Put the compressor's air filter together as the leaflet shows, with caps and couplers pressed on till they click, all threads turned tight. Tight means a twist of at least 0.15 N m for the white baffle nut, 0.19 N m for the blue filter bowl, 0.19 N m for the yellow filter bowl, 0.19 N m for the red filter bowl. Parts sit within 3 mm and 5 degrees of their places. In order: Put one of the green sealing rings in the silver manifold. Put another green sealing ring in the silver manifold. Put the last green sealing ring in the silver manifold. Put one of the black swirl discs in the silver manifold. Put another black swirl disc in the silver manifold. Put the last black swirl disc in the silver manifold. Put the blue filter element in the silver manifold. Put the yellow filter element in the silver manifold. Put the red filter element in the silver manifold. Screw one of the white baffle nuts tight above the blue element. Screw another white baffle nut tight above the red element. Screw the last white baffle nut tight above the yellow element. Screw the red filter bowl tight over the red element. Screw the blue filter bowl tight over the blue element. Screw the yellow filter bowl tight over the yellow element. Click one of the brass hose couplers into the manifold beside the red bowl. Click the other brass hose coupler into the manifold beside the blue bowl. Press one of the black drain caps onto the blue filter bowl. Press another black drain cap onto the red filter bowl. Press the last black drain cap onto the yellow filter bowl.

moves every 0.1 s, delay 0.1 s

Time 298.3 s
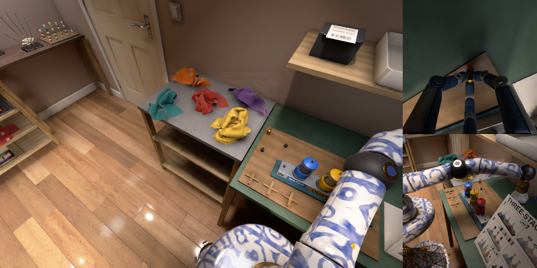C551 R673657334500600500488500401009t500487646i511507647m489506647e601597298

Rt500504498i494496497m506497497
Rt500506497i491495495m508496495
Rt500507497i491495495m509495495
Rt500507497i491495495m509495495
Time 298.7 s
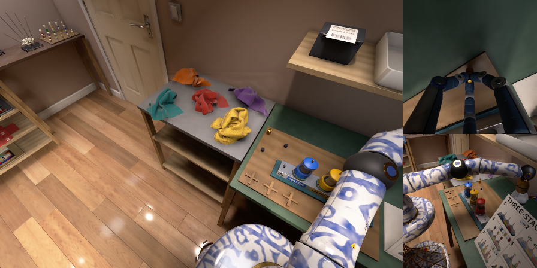C551 R673657334500600500488500401004t500490646i509505646m492504645e601597298

Ri490494495m510495495
Rt500508496i489494494m511494494
Ri488493493m512493493
Rt500510495i487493492m513493492
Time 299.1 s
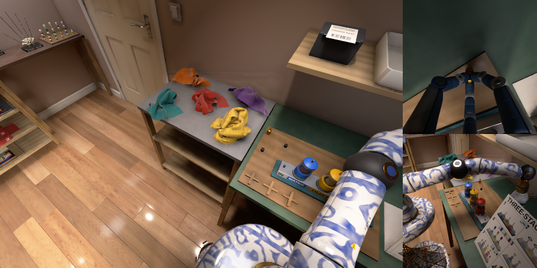C551 R673657334500600500488500401003t500490646i509505646m492504646e601597298

R500499500i486492491m514492491
R500495500
R499491498t500511494i485492490
R493495492504499503500
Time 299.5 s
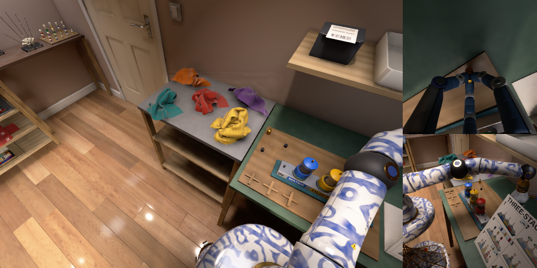C551 R673655334500600500488500401003t500490646i509505646m492504646e601597298

R487500485507499506500
R482496477507498505500e478477509
R479490470505498503500e472472508
R475485465502498500500e469469507
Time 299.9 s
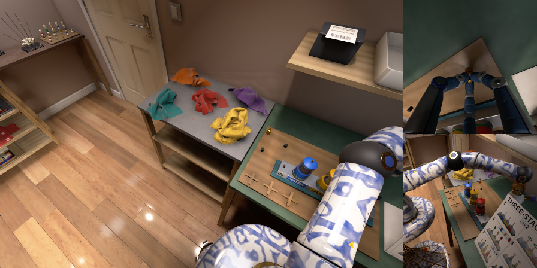C551 R667654327493599510490509401003t500490645i509505646m492504646e594589300

R474482462499497499500e468469504
R474479460496498498500e468471502
R475478460494498497500e468474500
R477478463494499497500e470478499
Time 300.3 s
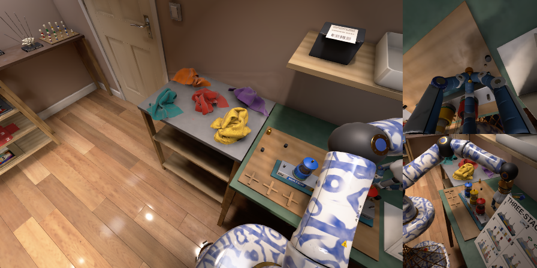C551 R656647310495599509493509401003t500490645i509505646m492504646e580575302

R478479466494500497500
R482482472494501498500
R486486479495501498500
R493492488496501499500
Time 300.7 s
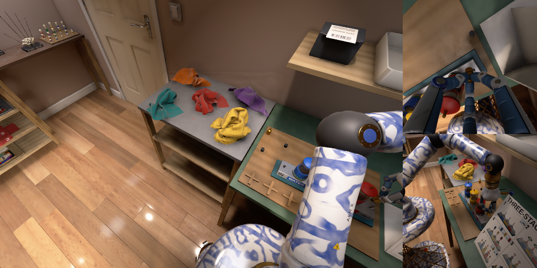C551 R647639296499600502493502400003t500490645i509505646m492504646e568566301

R498497496
hold
hold
hold
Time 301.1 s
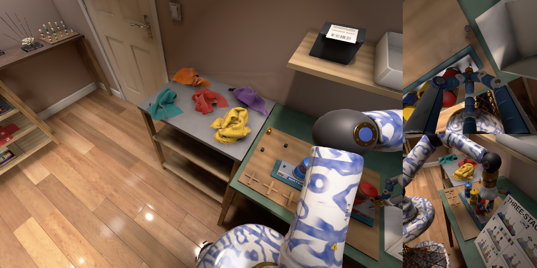C551 R645638294500600500492500400003t500490645i509505646m492504646e565564301

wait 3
Rt500510495i484493490m515492490
R500500500
R501505500498500501500
R501511499495500503500
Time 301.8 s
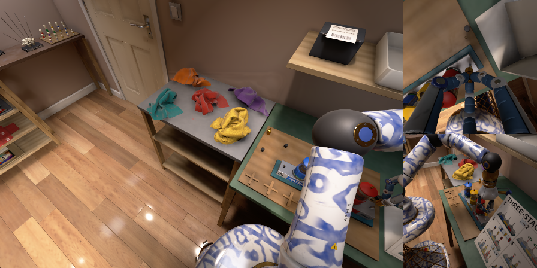C551 R646638294500600499492499400003t500491645i509505646m492504646e566565301

R501512499495500503500
R500510500498500501500
R500508500
R500508500
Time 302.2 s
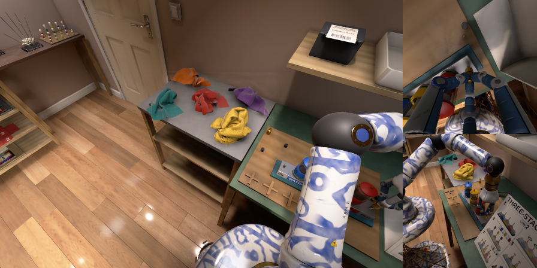C551 R646643294497600494492494400003t500491645i509505646m492504646e568568303

R500507500
R500507500
hold
hold
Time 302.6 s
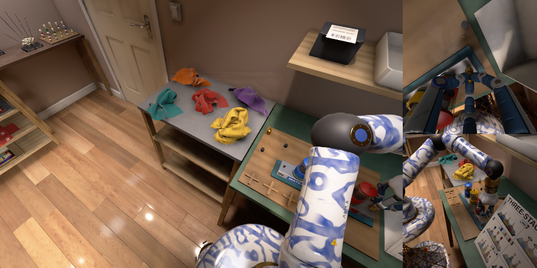C551 R646646294497600494492494400003t500491646i508505646m492504646e568569303

R500500500
hold
hold
R500504499
R500508499
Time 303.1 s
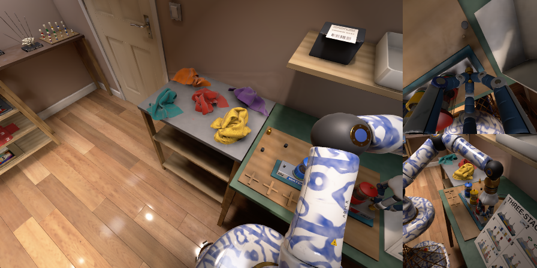C551 R646646294497600494492494400003t500491645i508505646m492504646e568570303

R500509500e501506504
R500511500
R501513501
R501514500t500510494i486491491m515492491
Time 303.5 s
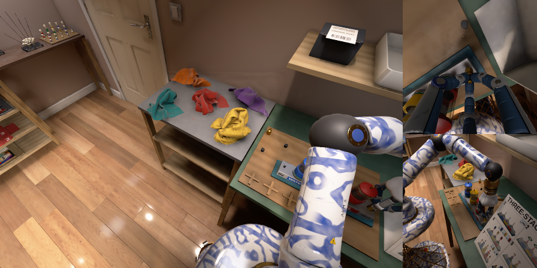C551 R646648294498600494492494400003t500491645i508505645m491504645e569571304

hold
hold
R501509501
R501504501
R501499500
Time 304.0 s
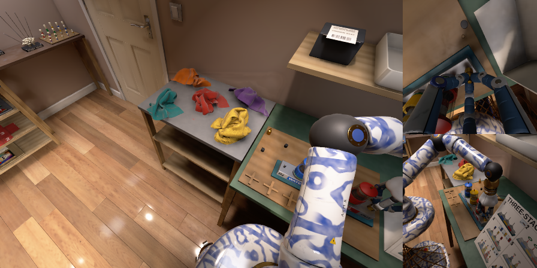C551 R646648294497600494492494400003t500490645i508505645m491504645e569571305

R501496500
R501495500
hold
hold
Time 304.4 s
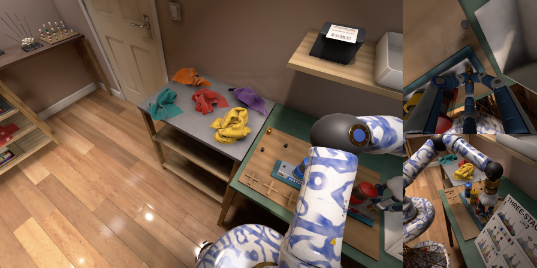C551 R646648294497600494492494400003t500490645i508505646m492504646e568570304

Rt500508496i488493492m512493492
Rt500503498i495497497m505497497
Rt500499500i501500500m499500500
Rt500499500i501501500m499501500
R500498500t500498500i502501500m499501500
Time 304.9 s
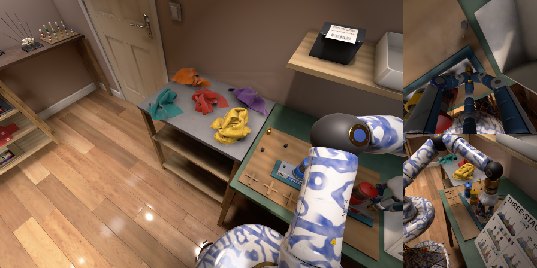C551 R646647294497600494492494400006t500489645i509506646m490505646e568570304

Rt500498500i502501500m499501500
Rt500495500i505503500m495503499
Rt500495501i506503501m495503500
Rt500495501m496503500
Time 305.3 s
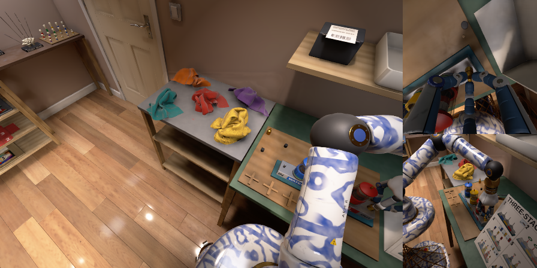C551 R646647294497600494492494400013t500485645i512507646m487507646e568570304

hold
Ri502501500
Rm499501500
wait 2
R500489503499496499500
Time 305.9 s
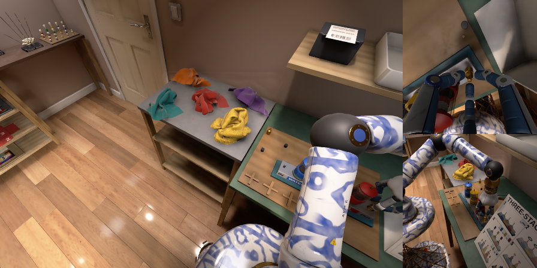C551 R646647294497600494492494400022t500482646i516510646m484509646e568570304

R501479506499491498500
R501472511499487497500
R500470515499485496500e486491497
R496471520499483496500
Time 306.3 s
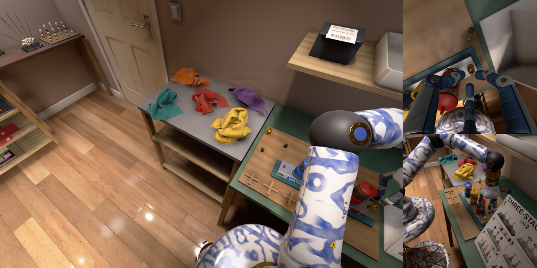C551 R646637297502600493507493401022t500482646i516510646m483510646e565567302

R491475525499482497500
R485481530500482498500
R478489534501483500500
R471496537502485501500
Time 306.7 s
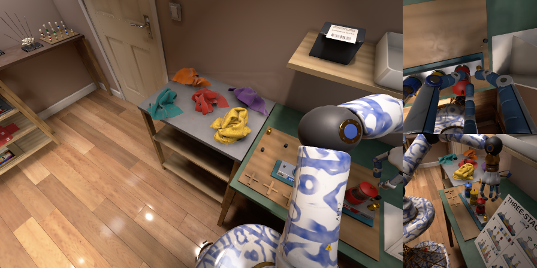C551 R641628309508599494533491406022t500482646i516510646m483510646e557562301

R466502540502487502500e475499501
R462507543503489502500e475502503
R460511545504490501500e474503502
R459515546505492501500e474505502
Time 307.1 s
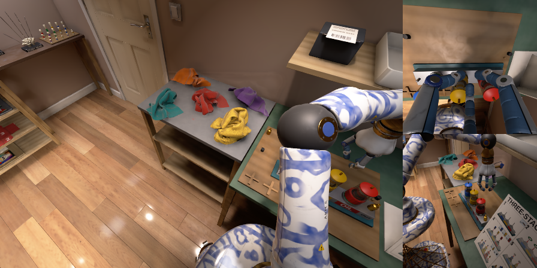C551 R626629327507600499550495414022t500482646i516510646m483510646e547561301

R458517547505493500500e475507503
R458519547505494500500e475508504
R458519547506495499500e476510504
R461519547506495498500e478512504
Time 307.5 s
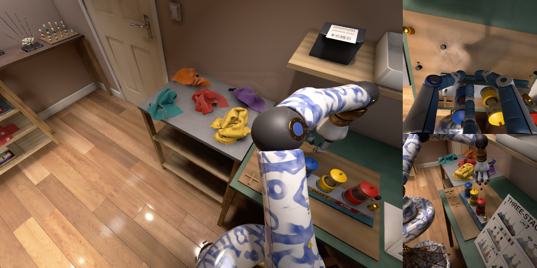C551 R607637348507600506559501419022t500481646i516510646m483510646e535565302

R463519546506495498500e480515505
R466518544506496497500
R469516542505496497500
R472513539505495497500
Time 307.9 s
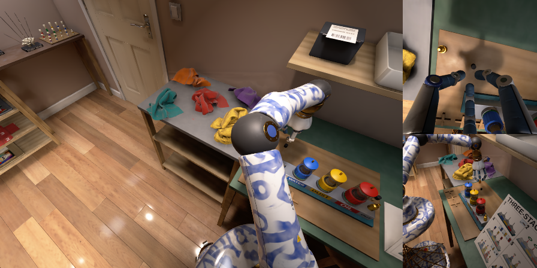C551 R591645368511598514565504424022t500481646i516510646m483510646e526571305

R478510535504496498500
R483506528503499499500
R488504522
R493501512
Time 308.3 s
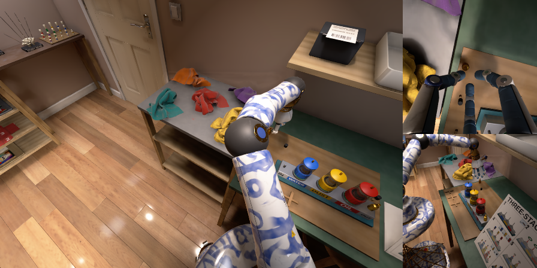C551 R582648382513597519568505427022t500481646i516510646m483510646e523577307

R499500503501500500500
R501499500
hold
R500500500
hold
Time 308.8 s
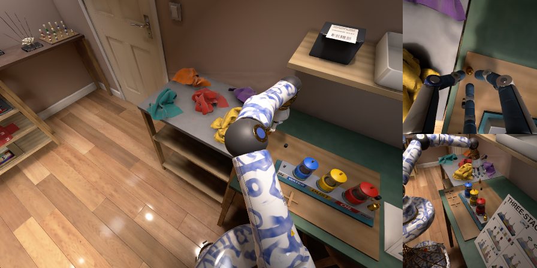C551 R581649384513597520568506427022t500481646i516510646m483510646e524579308

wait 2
R501501500499500501500
R501504500497500502500
R502508501495500503500
R502510502494500504500
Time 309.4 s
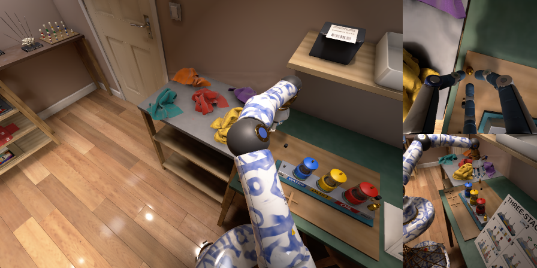C551 R581650384511598517568505426022t500481646i516510646m483510646e525580309

R502511502493500505500
R502511502491500506500
R502511501492500506500
R502509501494500505500
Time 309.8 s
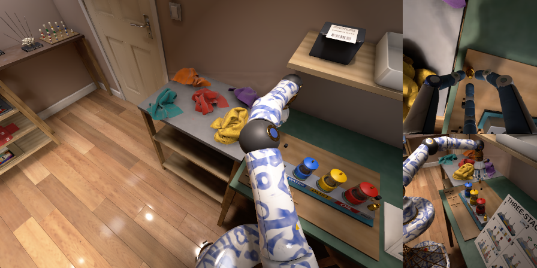C551 R581655385504600505567501426022t500481646i516510646m483510646e534586313

R501505500496500503500
hold
R500500500500500501500
Rt500502500i498499500m502499500
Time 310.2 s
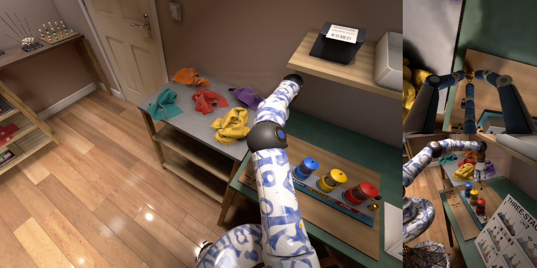C551 R582657385501600500567499426022t500481646i516510646m483510646e540589316

R500500500t500504500i496498500m504498500
Rt500504500
Rt500504500i496497500m504498500
Rt500504500i496497500m504498500
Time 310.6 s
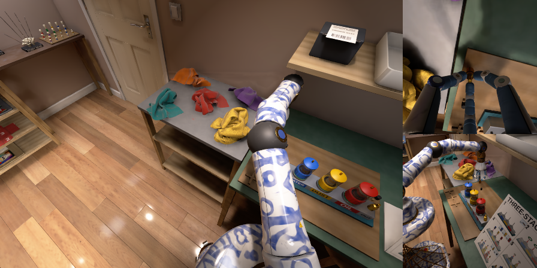C551 R582657385500600500567500426014t500485646i513508646m487508646e540589316

Rt500504500i496497500m504498500
Rt500501500i499499500m501500500
Rt500504498i494497497m506497497
Rt500508496i490494494m510494494
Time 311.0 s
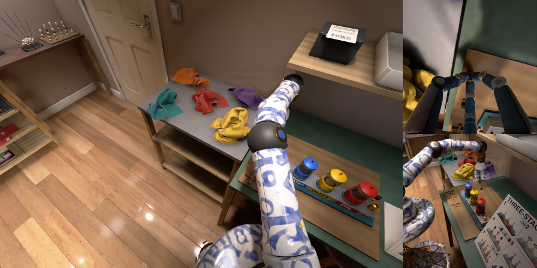C551 R582657385500600500567500426007t500488646i510506647m490506646e540589316

Rt500506497i493496496m507496496
Rt500506497i492495495m507496496
Rt500507497i491494495m509495495
Rt500508496i490494494m509494494
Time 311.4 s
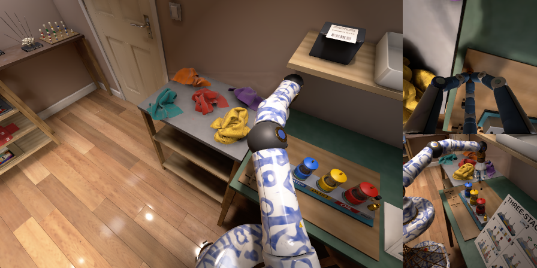C551 R582657385500600500567500426004t500490646i508505646m492505645e540589316

hold
hold
R500497491501500499500e487494497
R500493481502500498500e476485493
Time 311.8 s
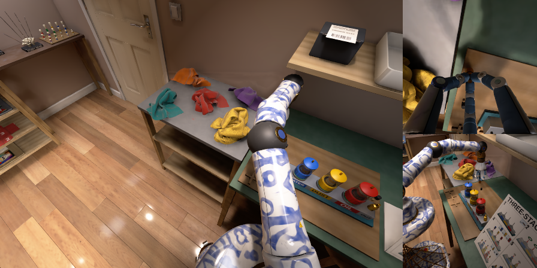C551 R582657384500600500567500426004t500490646i508505646m492505645e540589316

R499490473i489494494m510494494
R499489467501500499500t500509495i488493492m512493493
R499487462500499499500t500511494i486492491m514492491
R499484459499498499500
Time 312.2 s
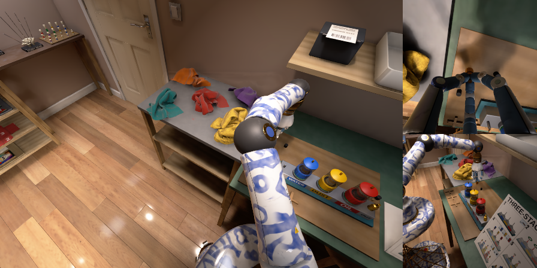C551 R581653372501600503567501426003t500491645i508505646m492505645e529580310

R500482457498498500500i485491491e482475480
R500481457e484476479
R500482458498498500500e487476478
R500482459498498500500e490477478
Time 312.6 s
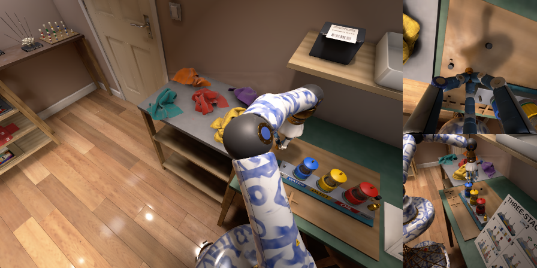C551 R581646353501600502569501428003t500491645i508505646m492505645e521568301

R500483462498498501500e492479479
R500484466
R501487473
R501490479498500500500
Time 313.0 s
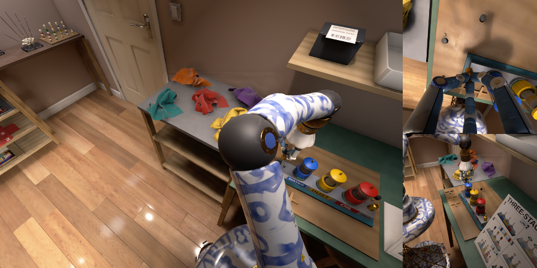C551 R581639337500600502571501429003t500491645i508505646m492505645e518559291

R501495489
R500498497
hold
hold
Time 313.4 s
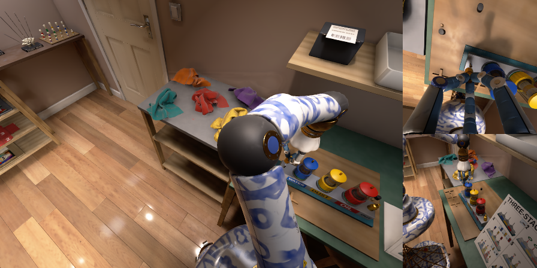C551 R581638333500600500571500430003t500491645i508505646m492505645e517556288

hold
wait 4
R502507500498500498500
R504514500497500497500
R503514500498500498500
